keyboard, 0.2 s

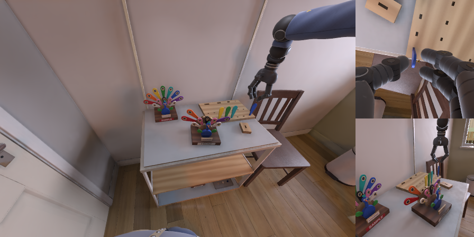R 491 391 649, 2 100 3, -32 -2 95, 16, tips 0 -20 176, 15 19 178, -15 18 178. Base. Camera 1336, 0 66 75, 100 1 0

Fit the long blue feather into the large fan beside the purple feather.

> d16 f12 w5 e5 j1
